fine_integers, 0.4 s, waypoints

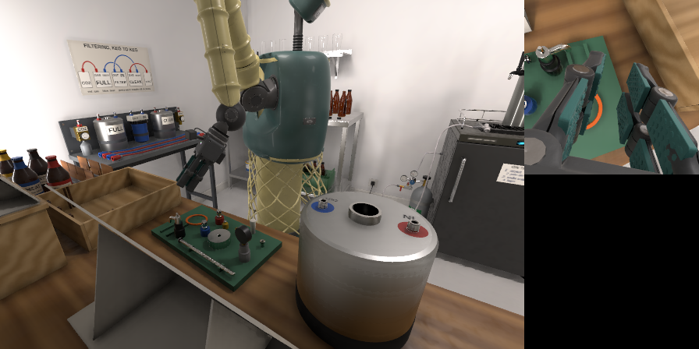R 460 -535 938, 8 -63 -77, -100 -5 -6, 24. Camera 1137 -520 1219, -88 28 -38, 31 95 -1
46017,-53540,93849,18786,-18209,7251,2396

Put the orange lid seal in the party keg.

45806,-53247,84523,18797,-18221,7242,2396
